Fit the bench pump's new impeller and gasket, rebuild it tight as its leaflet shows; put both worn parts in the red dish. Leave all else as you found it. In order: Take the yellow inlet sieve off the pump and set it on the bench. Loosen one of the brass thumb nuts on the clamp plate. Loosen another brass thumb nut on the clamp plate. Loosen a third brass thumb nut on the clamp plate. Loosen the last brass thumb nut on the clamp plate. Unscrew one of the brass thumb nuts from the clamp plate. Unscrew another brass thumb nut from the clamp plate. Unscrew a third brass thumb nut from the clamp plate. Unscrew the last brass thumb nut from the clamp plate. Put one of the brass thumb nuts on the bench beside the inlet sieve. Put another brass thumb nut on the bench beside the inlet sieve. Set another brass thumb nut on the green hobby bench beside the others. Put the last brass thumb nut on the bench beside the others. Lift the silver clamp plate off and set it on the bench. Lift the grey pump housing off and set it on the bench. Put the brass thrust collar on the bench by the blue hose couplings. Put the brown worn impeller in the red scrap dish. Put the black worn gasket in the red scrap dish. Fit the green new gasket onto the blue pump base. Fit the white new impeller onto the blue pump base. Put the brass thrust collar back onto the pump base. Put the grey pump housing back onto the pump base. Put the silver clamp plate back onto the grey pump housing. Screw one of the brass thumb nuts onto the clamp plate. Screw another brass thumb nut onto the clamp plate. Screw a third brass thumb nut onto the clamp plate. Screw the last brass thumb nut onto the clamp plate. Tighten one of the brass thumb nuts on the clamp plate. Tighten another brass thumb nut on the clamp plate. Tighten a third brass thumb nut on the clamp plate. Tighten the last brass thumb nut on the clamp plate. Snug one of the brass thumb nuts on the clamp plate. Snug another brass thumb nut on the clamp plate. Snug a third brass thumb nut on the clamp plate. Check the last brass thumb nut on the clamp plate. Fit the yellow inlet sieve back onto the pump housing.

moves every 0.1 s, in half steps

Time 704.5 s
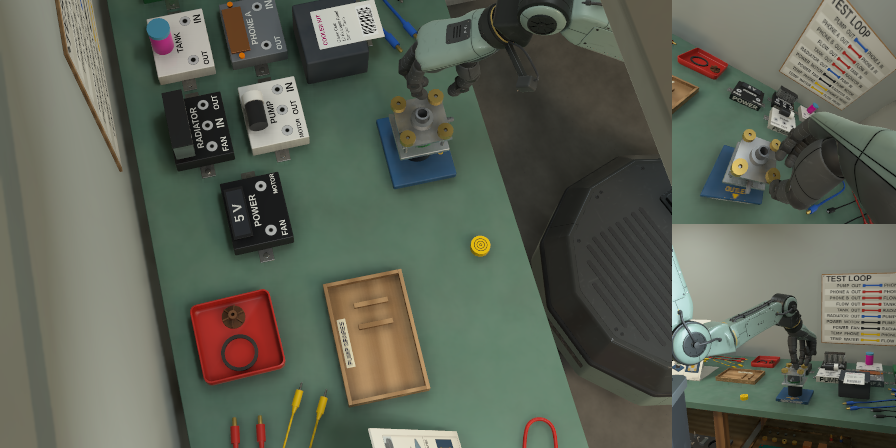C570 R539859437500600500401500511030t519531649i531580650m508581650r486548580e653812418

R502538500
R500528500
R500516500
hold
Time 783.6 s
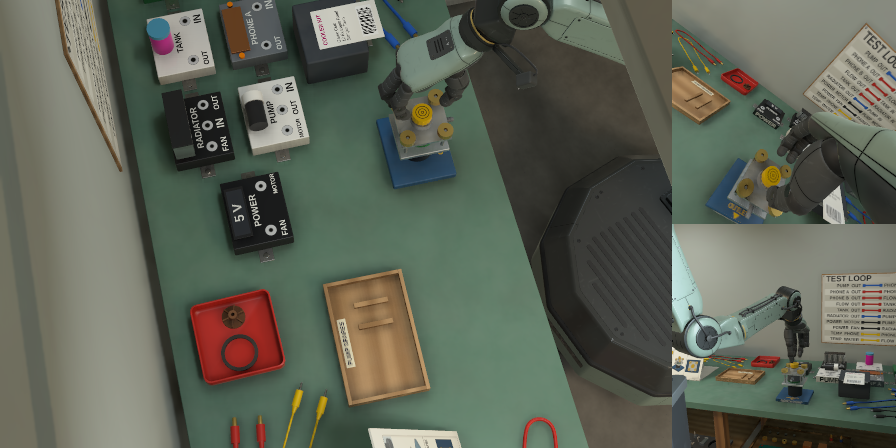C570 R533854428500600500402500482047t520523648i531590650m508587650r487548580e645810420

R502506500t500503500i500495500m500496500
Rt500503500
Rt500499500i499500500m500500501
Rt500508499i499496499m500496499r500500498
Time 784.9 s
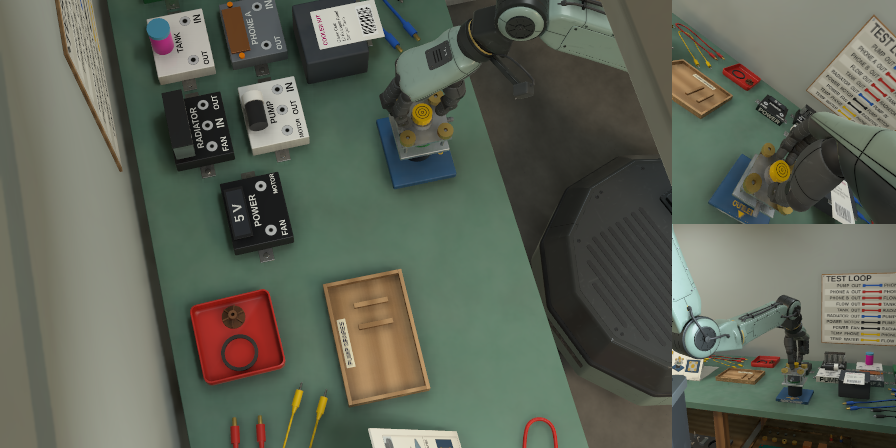C570 R533861428500600500402500482039t520527649i530585650m508585650r487548580e646811419

Rt500507500i500494500m500494500
Ri500493500
Rt500506500i500493500m500494500
Rt500500499i500496500m500494500
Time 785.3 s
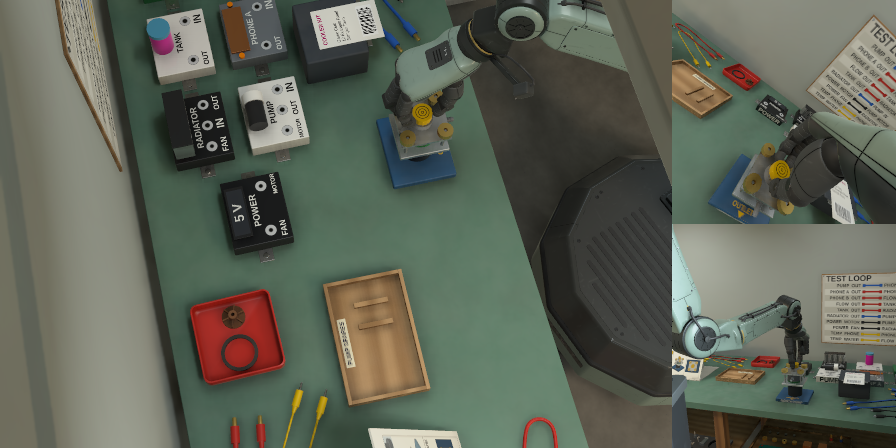C570 R533861428500600500402500482026t520533649i531578651m508579651r487548580e646811419

Rt500501499i500497499m500499499
Rt501515496i499491497m500494497r500500498
Rt503530491i498485495m499488494r500500496
R502500500t504539485i497480493m499483492
Rt504537485r500500496
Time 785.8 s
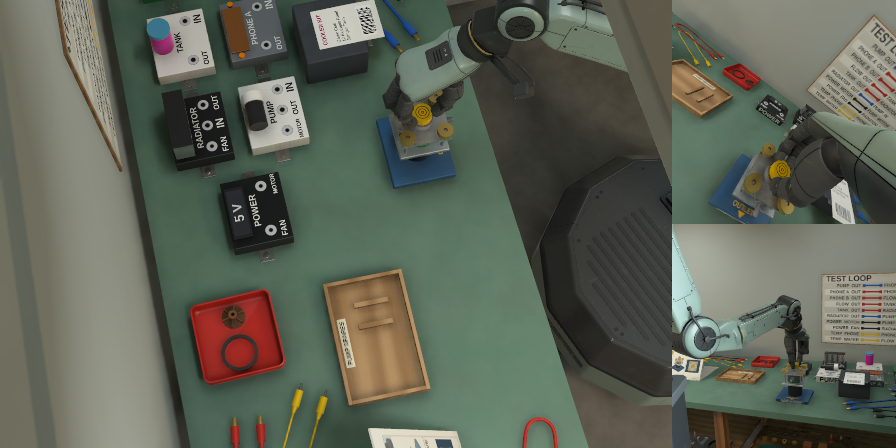C570 R533861428500600500402500482023t519536648i531577650m508577649r487548576e646811419

Ri497480493m499482493r500500497
Rr500500497
Rr500501497
Rt504529489i497483494m501486494r500501497
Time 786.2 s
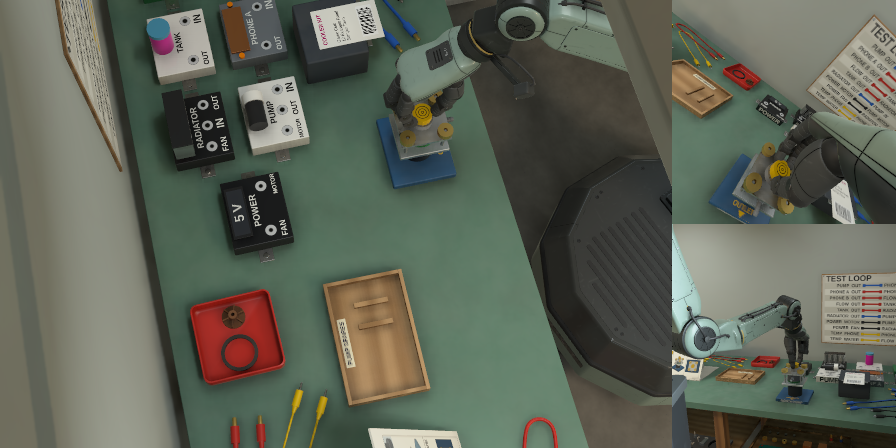C570 R533861428500600500402500482022t519536648i531577650m507577650r487548573e646811419

Rt503525491i498485495m501489495r500501497
Rr500501497
hold
hold
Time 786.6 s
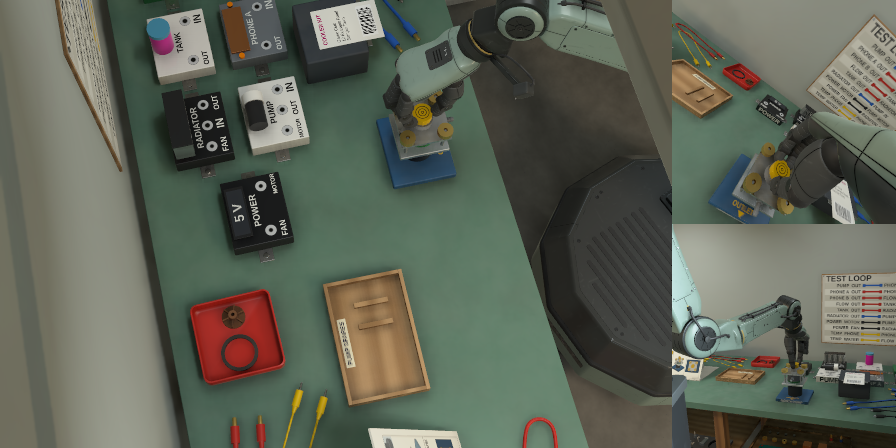C570 R533861428500600500402500482022t519535648i532577650m508577649r487550568e646811419

R500502500r500502499
R500504500
R500508500
R500512500t504530490i497483495m500487495
R500516500t504533488i496482494m499485494
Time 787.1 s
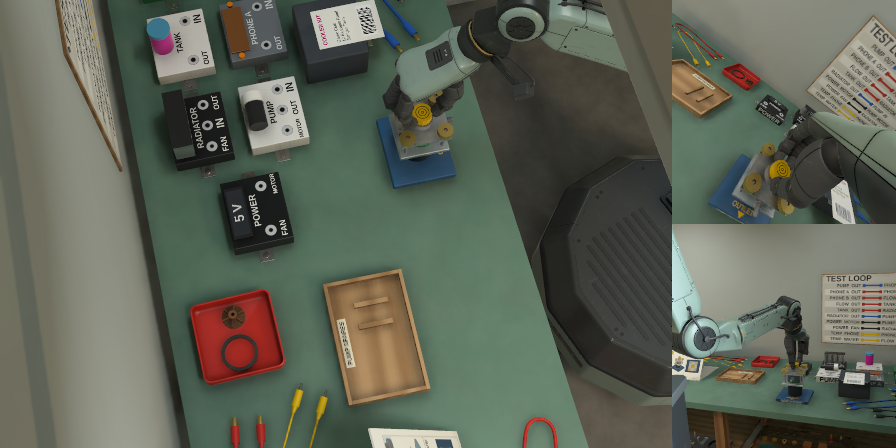C570 R533861428499600500402499482022t519535648i532576650m508576649r487552568e646811419

R500520500t505537485i496480493m499484493
R500524500
R500528500m500485494
Ri497481494m500484494
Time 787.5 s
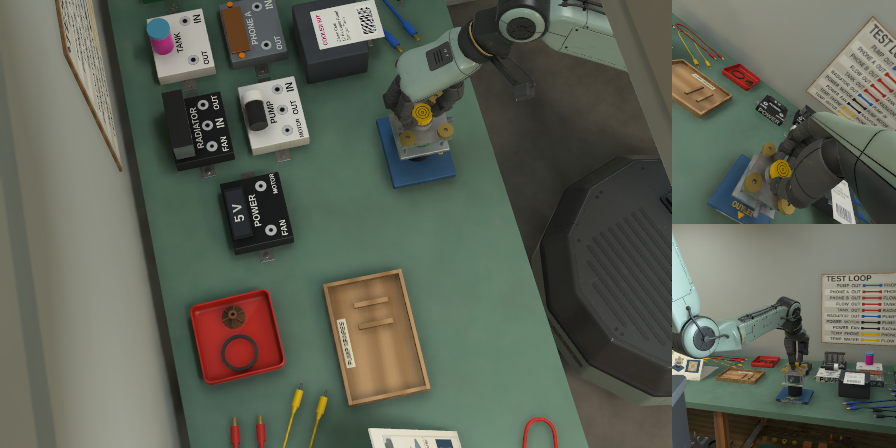C570 R533862428499600500402499482021t519535648i531576650m507576648r487552568e646811419

hold
hold
R502522498
R502514498
R500510498
